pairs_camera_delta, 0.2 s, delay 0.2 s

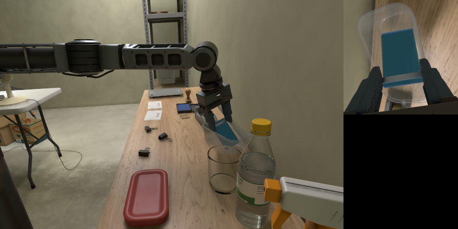R 159 26 666, 30 85 44, -86 44 -26, 54. Camera 361, -5 -93 -36

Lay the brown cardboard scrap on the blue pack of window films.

position x=+0 y=+0 z=+1 rotation rx=+0.0 ry=-0.1 rz=-0.1 grip=+15
